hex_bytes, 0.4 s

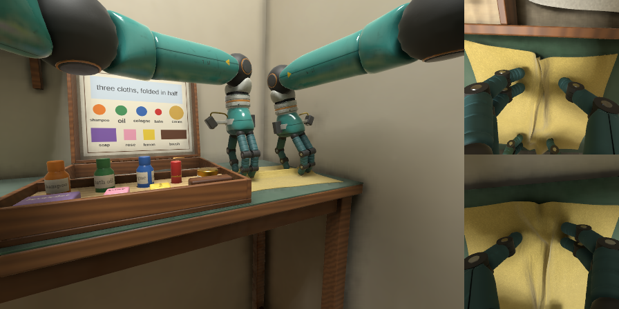R 174 96 519, 20 98 4, 40 -5 -91, 52, tips 0 -35 146, 12 34 146, -12 34 147. L 22 93 460, 5 100 0, -40 2 91, 46, tips 0 32 146, 12 -31 147, -12 -31 147. Base. Head 0 7. Camera 115, 0 12 99, 100 0 0

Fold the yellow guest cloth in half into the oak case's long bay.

80180083B800800800963800800800800800800800800800800805842800800800ACE8008068048007FC7FF8007FC7FE800800800800800
